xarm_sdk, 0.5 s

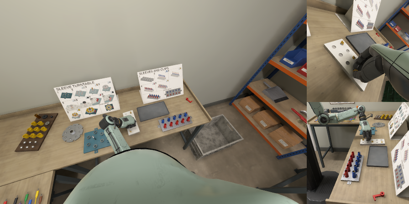R 560 40 36, 0 0 -100, 38 -92 0, 9, tips 19 43 148, 31 70 150, 8 71 149, -13 48 80. Base. Head -17 52. Camera 102 -22 884, 59 -18 -79, -29 -96 0
arm.set_servo_cartesian([559.6, 39.9, 36.4, -180.0, -0.1, 22.5])
arm.set_gripper_position(64)
arm.move_thumb(19.2, 42.8, 148.3)
arm.move_index(31.0, 69.9, 149.9)
arm.move_middle(8.0, 71.2, 149.4)
arm.move_ring(-13.3, 48.3, 79.9)
base.move(0.0, 0.0, 0.0)
head.move(-17.1, 52.0)

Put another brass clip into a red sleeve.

arm.set_servo_cartesian([559.5, 39.9, 36.5, -180.0, -0.1, 22.4])
arm.set_gripper_position(0)
arm.move_thumb(19.2, 50.0, 148.8)
arm.move_index(31.1, 62.2, 150.0)
arm.move_middle(8.0, 63.6, 149.5)
arm.move_ring(-13.4, 48.3, 80.0)
